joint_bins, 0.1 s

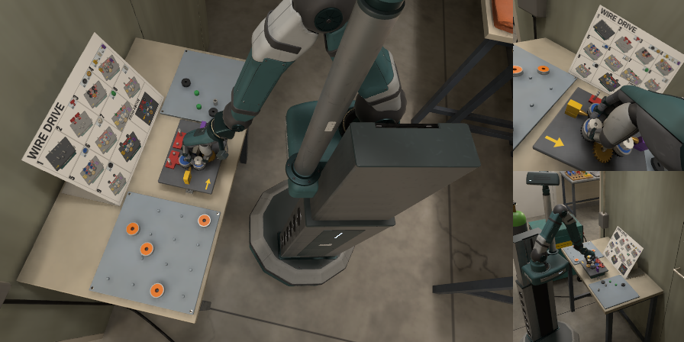R joints -90 30 134 -21 24, 33 455 955, -25 4 -97, 33 94 -5, 16, tips 13 31 124, 24 60 124, 6 64 123. Torso joints 728. Base. Camera -375 330 1827, 39 -5 -92, -2 -100 5

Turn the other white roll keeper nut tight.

128 128 128 128 128 3 128 128 128 128 128 128 128 128 128 128 128 128 128
